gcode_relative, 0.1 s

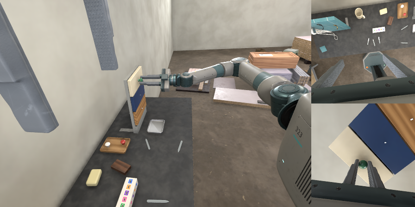R 706 -535 309, 100 -1 0, 1 78 -62, 29. L 561 199 625, 0 0 -100, 0 -100 0, 128. Base. Camera 448 355 691, 18 -84 -51, -98 -16 -8

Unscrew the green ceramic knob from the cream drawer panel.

T1 G91 G1 X0.0 Y-0.1 Z0.0 A-11.9 B0.2 C0.5 S0.0
